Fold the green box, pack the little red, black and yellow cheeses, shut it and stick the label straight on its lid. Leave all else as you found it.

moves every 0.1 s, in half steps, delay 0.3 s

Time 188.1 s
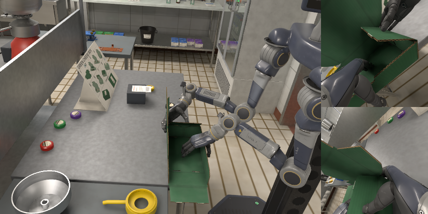C532 R530690512509528404405531500096t518491623i521605624m504605625r488606622l472603603e620676526 L553706483498600500599502489096t516509623i521395624m504395626r487393622l472396602e638678431

Rt494500500r500502499 Lm502507502
Rt493500500
Ri498497501 Lm502506502
Rt492500500
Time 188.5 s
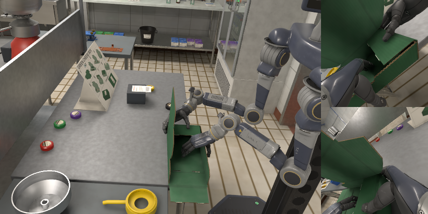C532 R531693512500531405402518505096t520493623i522608623m504606625r487605623l472603603e627677529 L553706483498600500599502489096t516509623i521395624m504395626r487393622l472396602e638678431

Rt492500499i497496501
Lm502505503
Rt493500499
Ri497496502 Lm502505502
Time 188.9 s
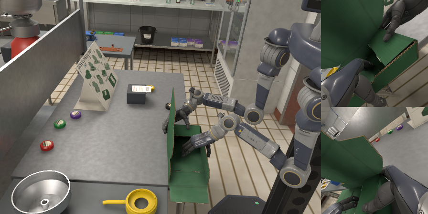C532 R531693512500531405402517506096t518493624i522608623m504606625r487606622l472603603e627677529 L554707483499600501599502489096t516509623i521395624m504395625r487393622l472396602e638678431

L509522500m502504502
Ri497496501 L513504500500502487500
L514480506503502492500
Rt494500500i499497501 L511452517508498507500
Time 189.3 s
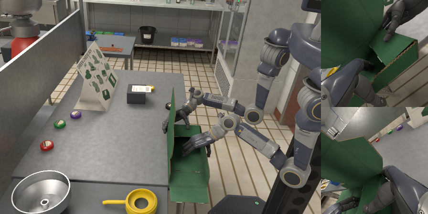C532 R531693512500531405402517506096t516493623i521607624m504606625r487606622l472603603e628677529 L554706483499600500599501489096t516509623i521395624m504395625r487393622l472396602e638678431

L508432525513496522500t500503500m499499499
R504504500i500498501 L507430528516496528500t500504500m498496498
L504438536516496528500m498495498
Ri501498501 L496464560511498521500
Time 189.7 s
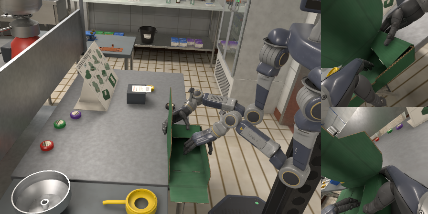C532 R531694512500531405402518506096t516492623i519605624m504606625r487606622l472603603e628677529 L555701485498600503599503489096t516508623i521395624m506399627r487393622l472396602e638678431

L493492571505500511500
Ri501498501 L494524550504506500500
R499502503500498500500 L497544521506514495500
R497496508495486494500t494503500i501499500 L498546501509518491500
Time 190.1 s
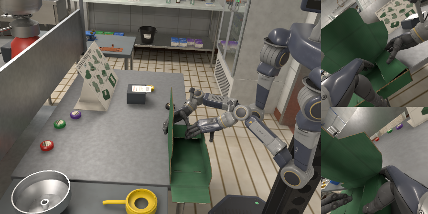C532 R531694511500531405402518506096t515491623i520605624m504606625r487606622l472603603e628677529 L555689495478597513597523493096t516512623i521395624m504394625r487393622l472396602e638678430

R493490513489474487500 L499534494507518492500
R489486514487468488500i501500500 L499520494504510494500
R490488516490468494500t500499500
R494492514495466503500t504496501i500505499
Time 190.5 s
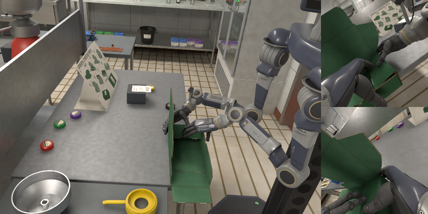C532 R531693512506530405402521501096t513492623i521604625m504606625r487606622l472603603e624676527 L554696502482596519597521486096t516512623i521394624m504394625r487393622l472396602e637678431

R496496509498466510500t505495501
R496500504499468516500 Li500502501
R496504502498470519500
R495506498499476525500i500501500
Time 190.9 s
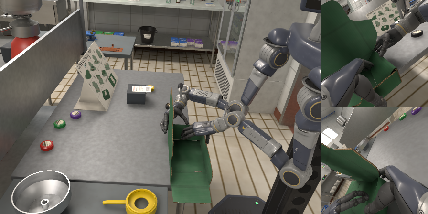C532 R530691516533522408407524472096t512490623i521604625m504606625r487606622l472603603e600669530 L553698501485596522596519482096t516512623i521393624m504394625r487393622l472396602e639678431

R495508494499480530500
R496510491498482532500
R496512488496486533500
R496512484492492533500
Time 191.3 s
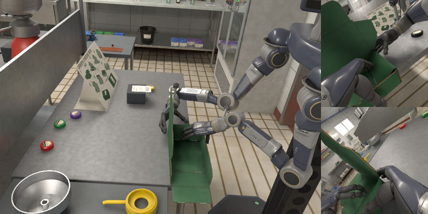C532 R529692516547527416412511454096t515488623i521606624m504606625r487606622l472603603e593665535 L553698501485596522596520482096t516512623i521394624m504394625r487393622l472396602e639678431

R495512485490496530500 Li501502501
R497506490495500516500
hold
R502500499500500500500 Li500502501
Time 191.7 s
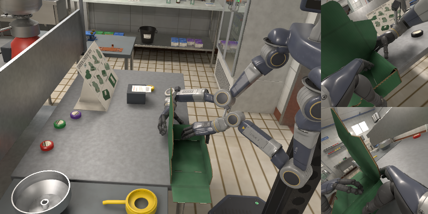C532 R528695514548536420417488445096t515488623i521606624m504606625r487607622l472603603e589662537 L553698501485596522596520482096t516512623i521394624m504394625r487393622l472396602e639678431

hold
hold
hold
hold
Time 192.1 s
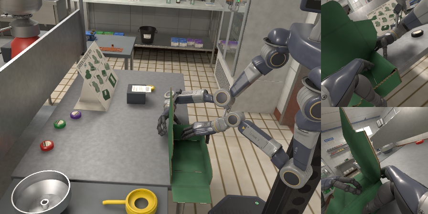C532 R527696513546537419419480445096t515488623i521606624m504606625r487606622l472603603e589662538 L553698501485596522596520482096t516512623i522394624m504394625r487393622l472396602e639678431

R504498500
hold
R504498498 Li499502501
hold
hold
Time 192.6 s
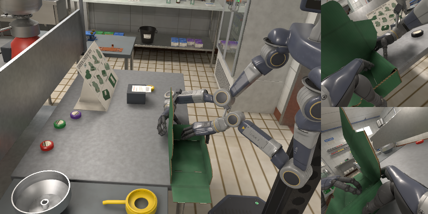C532 R528696513546537419419481445096t515488623i521606624m504606625r487606622l472603603e589662538 L553698501485596522596520482096t516512623i521394624m504394625r487393622l472396602e639678431

R505498497500498500500 L504518504503504492500
R509500496 L507536510506510486500
R507502496498498505500 L506540513507512487500
R504502498497500508500 L504534516505512493500
R502502495498500510500 L501524520504510496500t499500500i502503501
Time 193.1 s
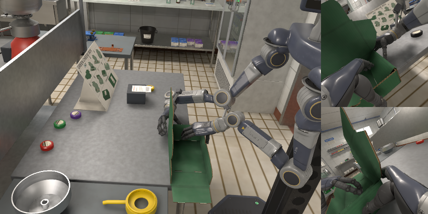C532 R528696512547537420419481444096t515488623i521606624m504606625r487606622l472603603e590663537 L554700502488596524597517480096t516512623i520393624m504394625r487393622l472396602e639678431

R502504490498500510500 L502514521504506498500i502503501
R501504488497500508500 L504512522501504502500
R502506486496502506500t500505502 L505512529500504504500
R504506482498502505500t500508503 L508510530498504505500t500498501
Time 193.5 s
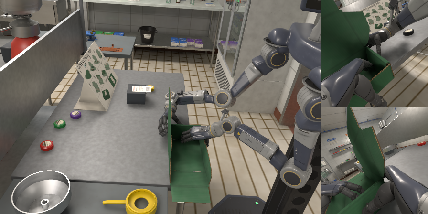C532 R529696512545539419421475444096t515485622i521606624m504606625r487607622l472603603e590662537 L554706505494595529596514474096t515513623i518395624m504394625r487393622l472396602e638678431

R505506479497502504500t500513505 L513506530498506505500
R506506481t500517507 L513502530499508503500i509500501
R506506481t500521508i500498501 L510498529501510502500i511500501
Rt500525509 L509496522i512500501
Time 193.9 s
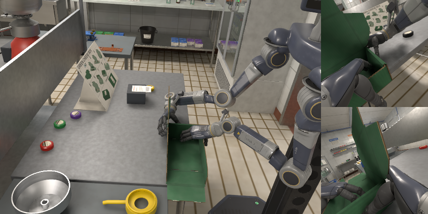C532 R528696510544540419422472444096t515476618i521607624m504606625r487606622l472603603e590662537 L554707508488595529595519476096t515513623i513396624m502394625r487393622l472396602e638678431

R505506484t499528509i501498501 L508494516500508500500i513500501
Rt499528509 Li512500500
Rt498530509 Li512499500
Rt498532509 Li513499500
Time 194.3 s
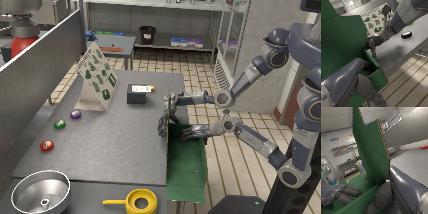C532 R528696510544540420423472443096t516476618i521607624m504606625r487606622l472603603e590663536 L555707511487595529595520475096t515511623i516396624m503394625r487393622l472396602e638678431

Rt497534509i500496502 L507498514t500501500i514497499
R501504488497504504500t497535509 L506506513502508499500
R501504488496504506500t497537509i500495502 L508512512501510497500i515496499
R501506488t497537508 L508516512i515496499
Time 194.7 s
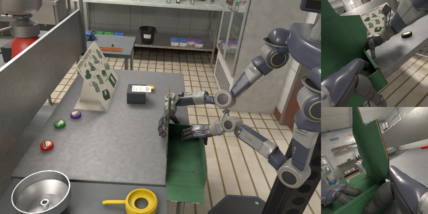C532 R528697509544540420423472443096t517478619i521608624m504606625r487606622l472603603e590663536 L554707510487595528595520476096t515512623i516398625m504394625r487393622l472396602e637678431

R499506489496504504500 L509518513i516497499
R499506489494504505500t496535507i501493503 L509516513498508496500i516499499
Rt495534506i502493503 L509514513i517500499
R500506487t494534506 L510514515500510496500i517501500
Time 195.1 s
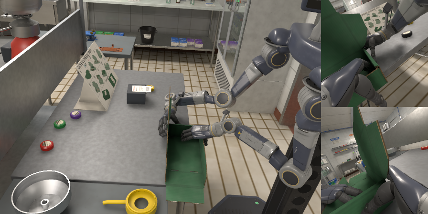C532 R529697510544540420423471443096t517481620i520608623m504606625r487606622l472603603e590662537 L555708510487595529595520476096t515513623i518394624m504394625r487393622l472396602e638678431

Rt493535506i502493503
Li517501500m498501501
Rt492536506i501494502 Li517501500
R501504493499510503500t492537505 L512510510i517502500m497501501
